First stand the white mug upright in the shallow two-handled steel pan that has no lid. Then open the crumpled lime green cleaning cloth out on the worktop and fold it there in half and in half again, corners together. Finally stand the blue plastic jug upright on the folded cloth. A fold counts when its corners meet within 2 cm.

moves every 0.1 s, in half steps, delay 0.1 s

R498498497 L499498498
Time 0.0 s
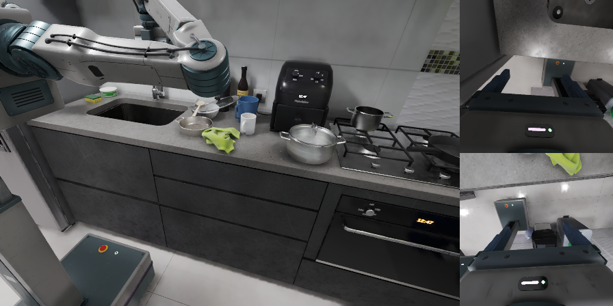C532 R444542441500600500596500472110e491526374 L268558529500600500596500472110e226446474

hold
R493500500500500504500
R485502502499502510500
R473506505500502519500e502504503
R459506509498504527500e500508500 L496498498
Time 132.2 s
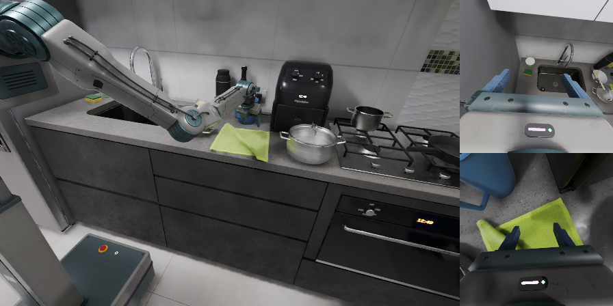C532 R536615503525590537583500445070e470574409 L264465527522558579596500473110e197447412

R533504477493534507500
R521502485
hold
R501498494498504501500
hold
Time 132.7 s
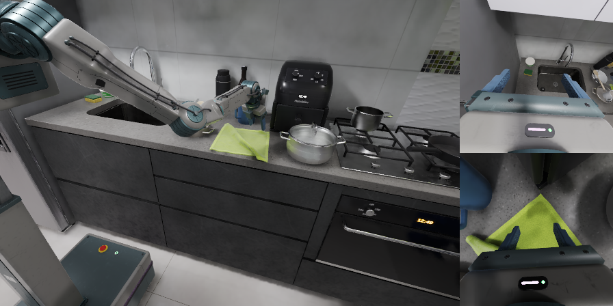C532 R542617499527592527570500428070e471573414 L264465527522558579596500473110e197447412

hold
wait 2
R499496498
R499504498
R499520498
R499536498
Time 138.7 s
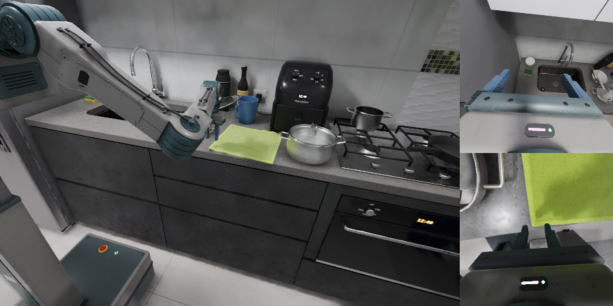C532 R487618465501600500594499465034e473569375 L264465527522558579596500473110e197447412

R498500497
R496514498
R496530498500500500497
R496548498
R496558498
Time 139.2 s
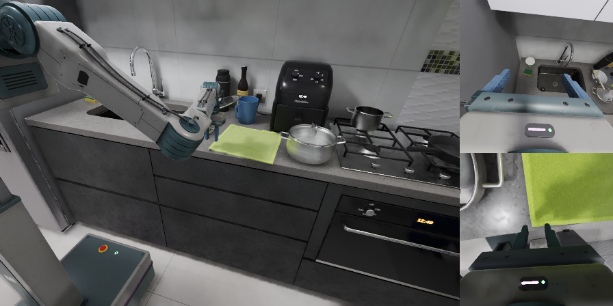C532 R487619464501600500594500465034e473570375 L264465527522558579596500473110e197447412

R496554498
R496544498
R496526498
hold
R499504498
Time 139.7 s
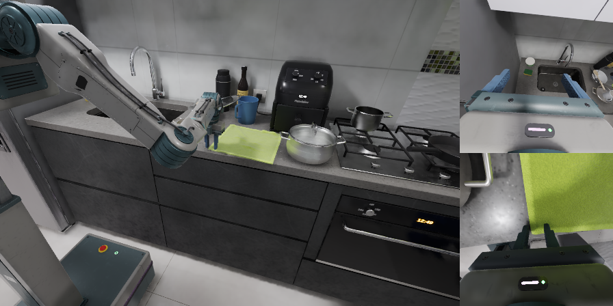C532 R486629464500600500594500465031e468576376 L264465527522558579596500473110e197447412

R499502498500500500490
R499502498500500500490
R499502498498500501490
hold
R499502498501500502490
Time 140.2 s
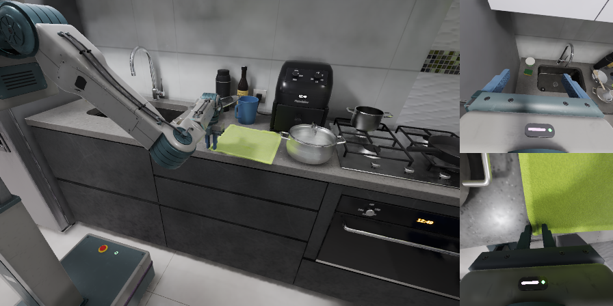C532 R486630464501600500594499465022e467577376 L264465527522558579596500473110e197447412

R499502498501500502490
R499502498501500502490
hold
hold
R497502499501500502494
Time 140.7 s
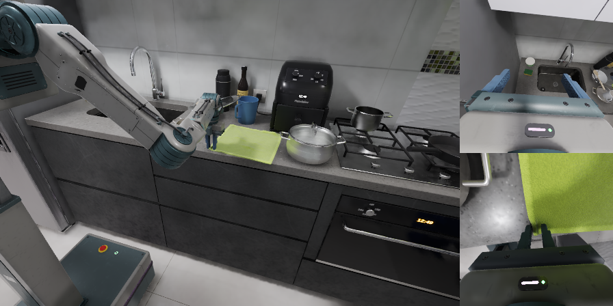C532 R486630464501600500594499465012e467577376 L264465527522558579596500473110e197447412

R497502499500500500494
R497502499500500500494
hold
R499502498
hold
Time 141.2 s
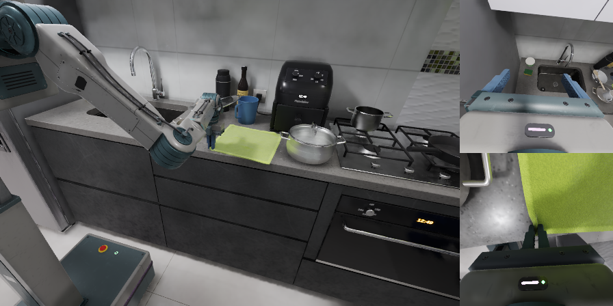C532 R486629464501600500594499465006e467577376 L264465527522558579596500473110e197447412

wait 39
R510480501
R523454502
R538422504501500502490
R551398506
R563388503
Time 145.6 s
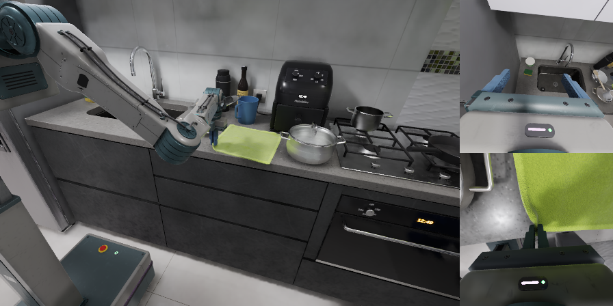C532 R490623465501600500594499465005e470573377 L264465527522558579596500473110e197447412

R576388497
R590398489
R600410483500502500500
R611430473
R614450464
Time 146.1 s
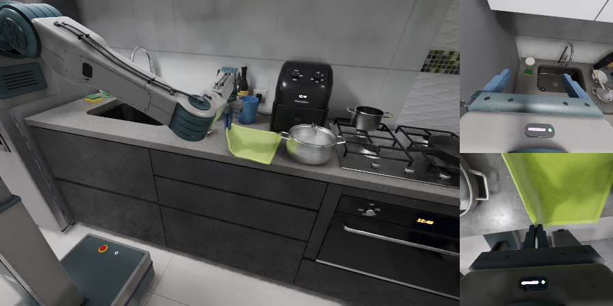C532 R506603464500600500594500465004e481556377 L264465527522558579596500473110e197447412

R612478453
R605500446
R595524441
R587538439
R576552441
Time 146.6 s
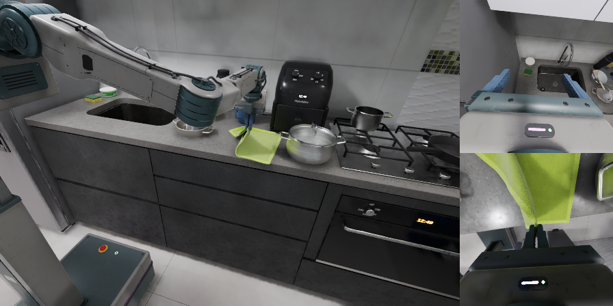C532 R528601455499600500594501465004e485545375 L264465527522558579596500473110e197447412

R568558443
R556562451
R548564456499502498500
R537562465
R527556471
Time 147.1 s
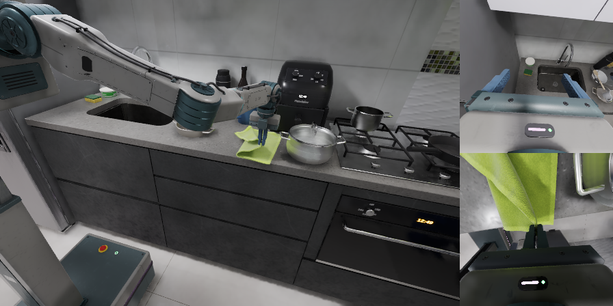C532 R541615444500600500593500464004e484549375 L264465527522558579596500473110e197447412

R516538481
hold
hold
hold
hold
hold
